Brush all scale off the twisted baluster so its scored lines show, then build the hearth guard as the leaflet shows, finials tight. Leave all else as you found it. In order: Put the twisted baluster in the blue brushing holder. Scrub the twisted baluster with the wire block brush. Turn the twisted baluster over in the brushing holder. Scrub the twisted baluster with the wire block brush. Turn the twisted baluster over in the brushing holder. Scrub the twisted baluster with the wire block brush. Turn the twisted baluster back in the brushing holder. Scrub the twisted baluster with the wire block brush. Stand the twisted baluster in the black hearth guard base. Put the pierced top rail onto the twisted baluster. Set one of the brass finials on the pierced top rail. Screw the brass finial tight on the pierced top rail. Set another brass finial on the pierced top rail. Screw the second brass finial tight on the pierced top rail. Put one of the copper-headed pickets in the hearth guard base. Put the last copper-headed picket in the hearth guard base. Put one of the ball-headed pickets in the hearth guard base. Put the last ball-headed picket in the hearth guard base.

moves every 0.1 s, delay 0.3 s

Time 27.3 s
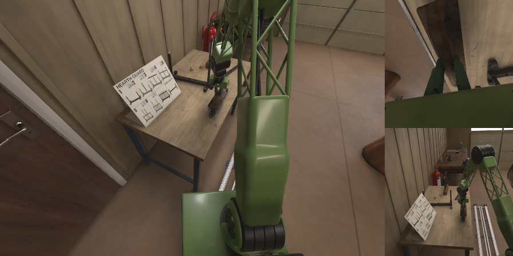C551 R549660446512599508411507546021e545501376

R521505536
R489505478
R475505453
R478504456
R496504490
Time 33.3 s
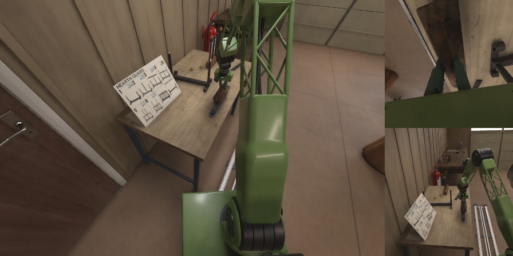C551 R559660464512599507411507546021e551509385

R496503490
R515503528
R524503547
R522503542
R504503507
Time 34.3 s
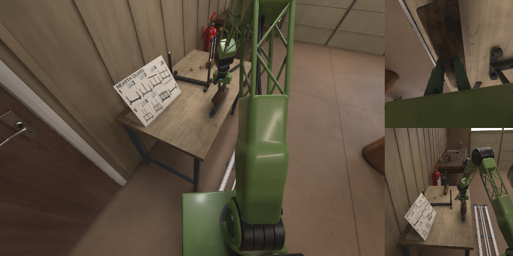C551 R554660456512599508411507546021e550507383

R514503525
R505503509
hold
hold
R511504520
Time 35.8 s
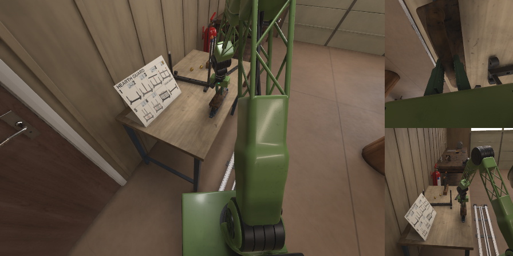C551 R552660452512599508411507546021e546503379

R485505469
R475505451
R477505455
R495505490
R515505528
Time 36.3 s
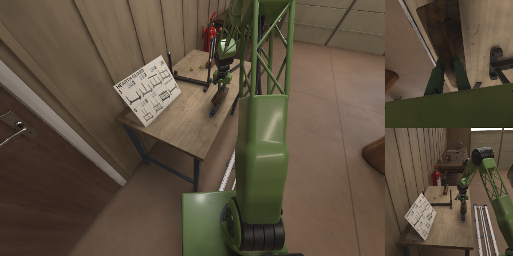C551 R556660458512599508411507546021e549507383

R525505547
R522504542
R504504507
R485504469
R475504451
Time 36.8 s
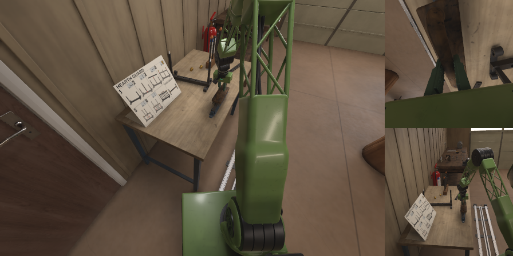C551 R557660462512599507411507546021e550507383

R477504456
R495504490
R515504527
R525504546
R522504542
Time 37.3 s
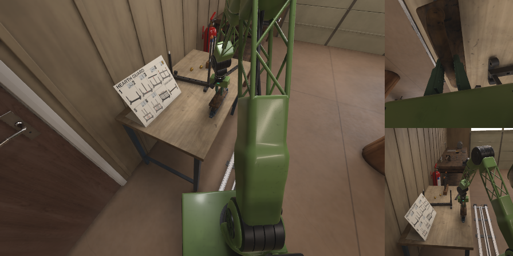C551 R550660448512599508411507546021e546503379

R504504507
R485504470
R475504451
R477504455
R495504490
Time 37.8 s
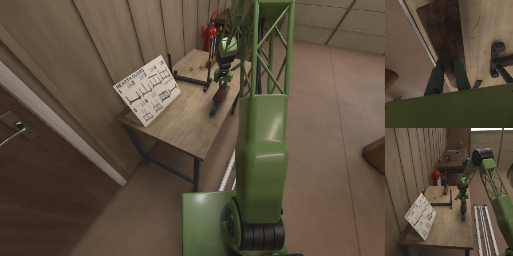C551 R557660461511599507411507546021e551508385

R515504528
R525504547
R522504542
R504504507
R485504469
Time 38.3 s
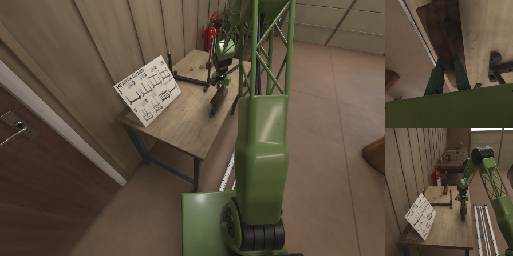C551 R555660457512599507411507546021e548505381

R475504451
R477504456
R495504490
R515504527
R525504546
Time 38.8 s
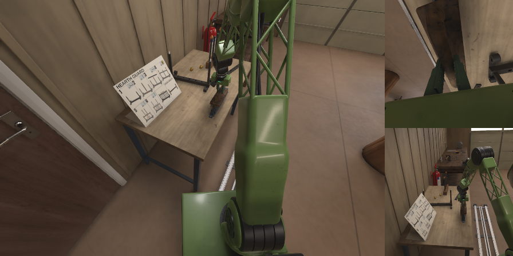C551 R552660451512599508411507546021e548504380

R522504542
R504504507
R485504470
R475504451
R477504455
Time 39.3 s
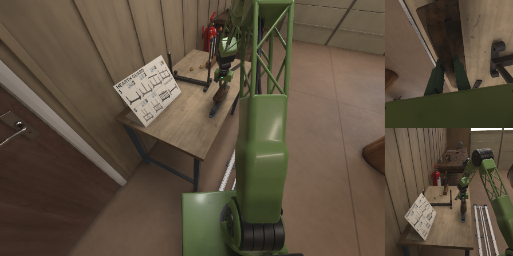C551 R559661464512599507411507546021e551509385

R495504490
R515504528
R525504547
R522504542
R504504507
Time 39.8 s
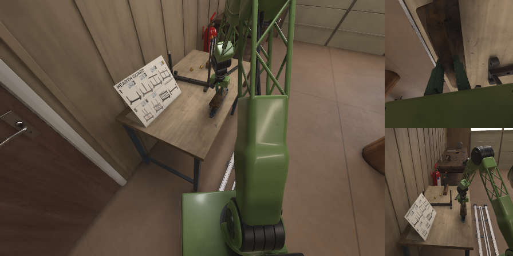C551 R552660452512599508411507546021e546503379

R485504469
R475504451
R477504456
R495504490
R515504528
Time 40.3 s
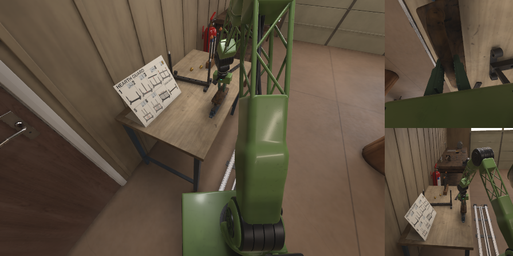C551 R554661456512599508411507546021e550507383

R525504546
R522504541
R503504507
R485504470
R475504451
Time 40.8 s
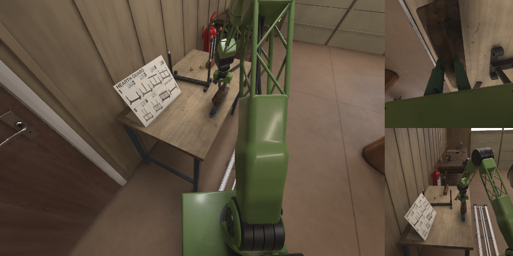C551 R557661462512599507411507546021e550507383

R477504455
R495504490
R515504528
R525504547
R522504542
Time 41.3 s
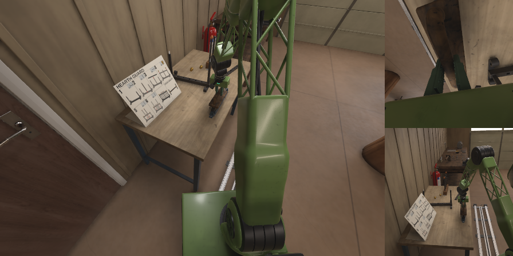C551 R550661448512599508411507546021e546503379

R504503507
R485503469
R475503451
R477503456
R495503490
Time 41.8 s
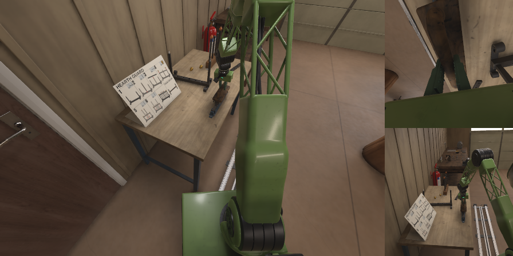C551 R557661461511599507411507546021e551509385

R513503524
R514503526
hold
hold
R500503499
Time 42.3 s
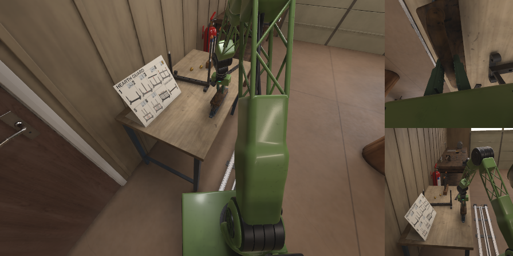C551 R553661454512599507411507546021e548505381

R502504502
R511504520
R517505533
R503505506
R484505469
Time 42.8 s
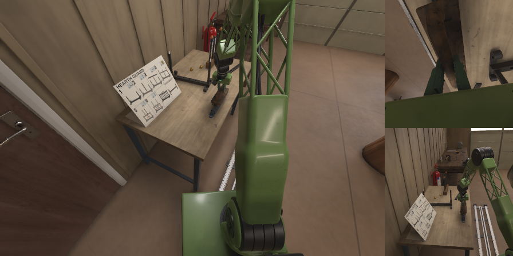C551 R556661458512599507411507546021e549506382

R475505451
R478505456
R495505490
R514505527
R525505546
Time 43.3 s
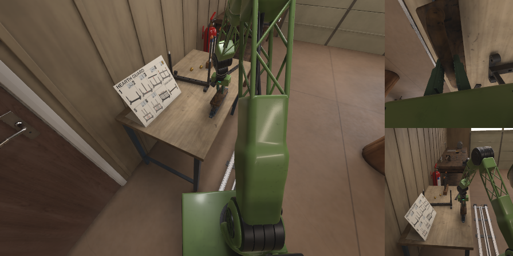C551 R552661451512599508411507546021e548505381

R523505542
R504505508
R485505470
R475505451
R477505455
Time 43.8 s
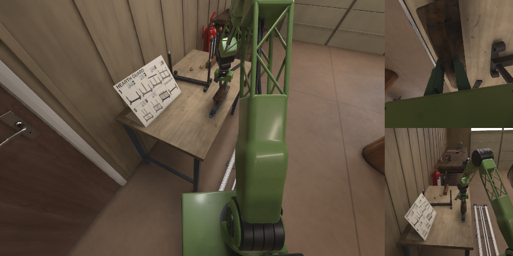C551 R559661464512599507411507546021e551509385

R495505489
R515505527
R525505547
R522505542
R504505507
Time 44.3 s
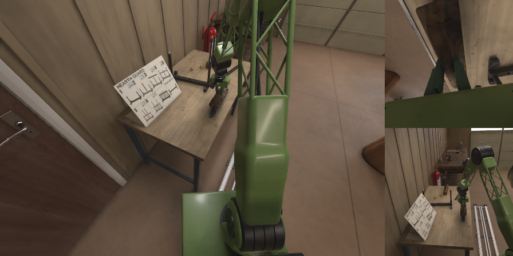C551 R552661452512599508411507546021e546503379

R485505470
R475505451
R477505455
R495505490
R515505528
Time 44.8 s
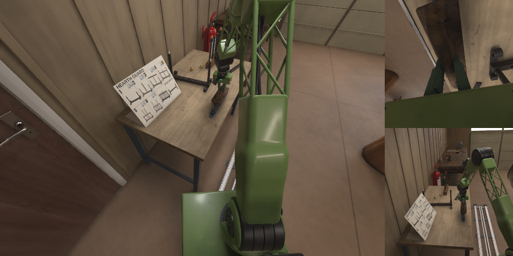C551 R554661456512599508411507546021e549507383

R525505546
R523505542
R504505507
R484505470
R475505451
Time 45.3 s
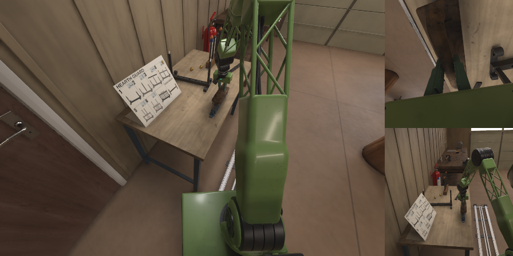C551 R557661462512599507411507546021e550507384

R477505455
R495504489
R515504528
R525504547
R522504542
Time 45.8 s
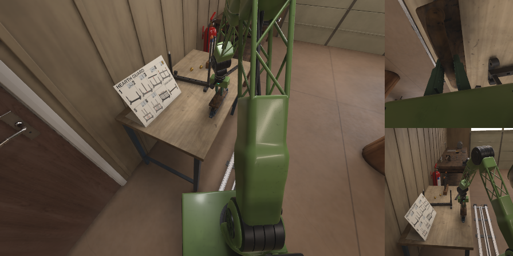C551 R550661448512599508411507546021e546503379

R504504507
R485504469
R475504451
R477504456
R495504490
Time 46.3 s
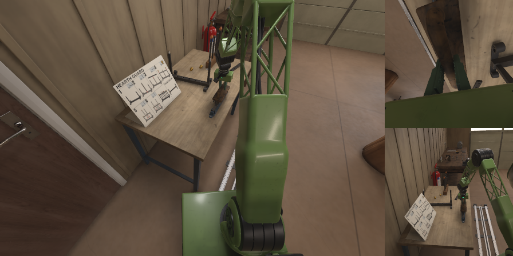C551 R557661461511599507411507546021e551509385

R515504528
R525504546
R522504541
R504504507
R485504470
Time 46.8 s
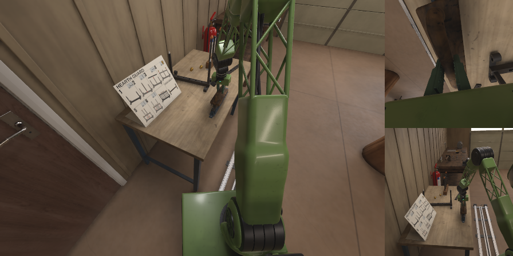C551 R555661457512599507411507546021e548505381

R475504451
R477504455
R495504490
R515504528
R525504547
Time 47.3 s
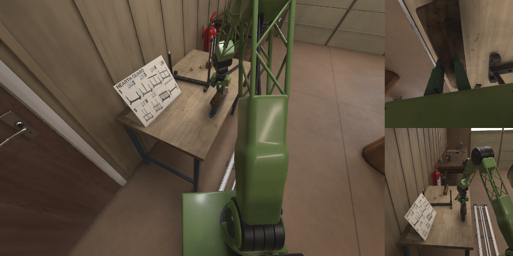C551 R553661453512599508411507546021e548505381

R523504542
R504504507
R484504469
R474504451
R477504455
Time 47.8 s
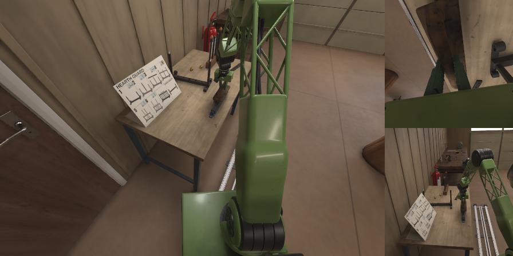C551 R558661464512599507411507546021e551509386

R496504490
R515504528
R525504547
R522504542
R504504507
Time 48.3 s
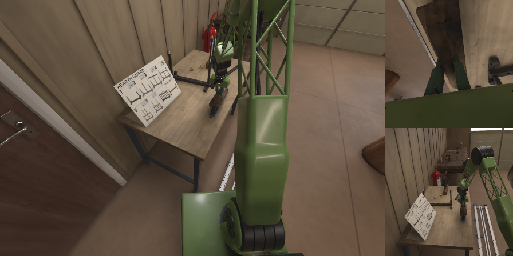C551 R551661450512599508411507546021e547504380

R485504469
R475504450
R477504455
R495504490
R515504528
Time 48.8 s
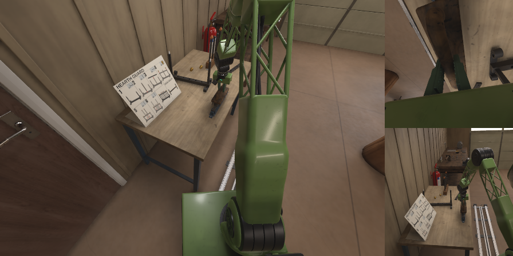C551 R554661456512599508411507546021e549507383

R525504547
R522504542
R504504507
R485504469
R475504451
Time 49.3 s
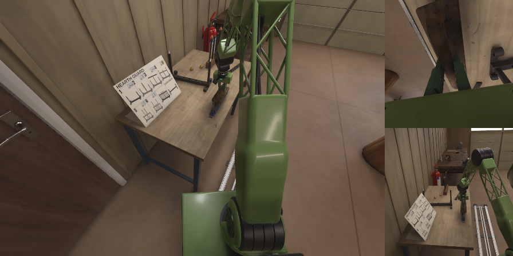C551 R557661462512599507411507546021e550508384

R477504456
R495504490
R513504524
R514504525
R505504509
